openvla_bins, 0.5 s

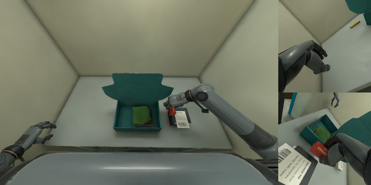R 209 95 603, -1 44 90, -100 4 -2, 28, tips 16 24 123, 25 69 125, 6 68 125, -13 42 57. L -498 222 526, 0 26 97, 0 97 -26, 29, tips 17 -24 123, 26 -70 124, 6 -70 124, -15 -70 121. Base. Head 0 54. Camera 678, 0 -58 -81

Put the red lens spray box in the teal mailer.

88 132 126 128 130 132 35 128 128 128 128 128 128 128 128 128 128 128 128 128 128 128 128 128 128 79 128 128 128 128 128 128 128 128 128 128 128 128 128 128 128 128 128
